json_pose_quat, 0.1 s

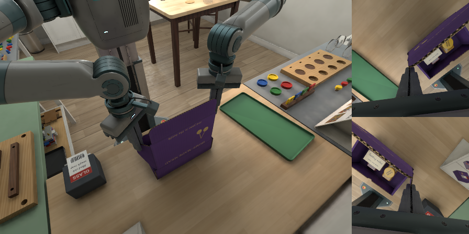R 551 -155 210, 1 1 -100, 49 -87 0, 2. L 564 139 210, 0 0 -100, -55 -83 0, 2. Base. Camera 877 -192 674, -58 32 -75, 53 85 -5
{"right": {"position": [0.551, -0.155, 0.210], "rotation": [0.002, -0.967, -0.255, -0.005], "gripper": 0.002}, "left": {"position": [0.564, 0.139, 0.210], "rotation": [0.000, 0.957, -0.289, 0.002], "gripper": 0.002}, "base": [0.000, 0.000, 0.000]}

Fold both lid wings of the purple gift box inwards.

{"right": {"position": [0.544, -0.131, 0.208], "rotation": [0.002, -1.000, 0.009, -0.001], "gripper": 0.000}, "left": {"position": [0.554, 0.115, 0.209], "rotation": [0.000, 1.000, -0.031, 0.000], "gripper": 0.000}}
